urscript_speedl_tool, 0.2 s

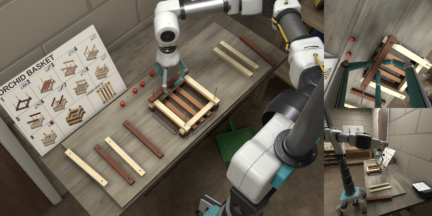R 16 1166 818, 4 100 -5, 70 -6 -71, 29, tips 0 -20 199, 18 11 200, -18 11 200. Base. Camera 1264, -1 85 52, 100 1 0

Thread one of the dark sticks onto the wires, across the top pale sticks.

speedl(in_tool([-0.002, 0.009, -0.007, 0.00, 0.00, 0.00]), a=5)
rq_move(207)
set_thumb([0.000, -0.005, 0.001])
set_index([0.012, 0.005, 0.000])
set_middle([-0.005, 0.004, 0.000])
set_base([0.000, 0.000, 0.00])
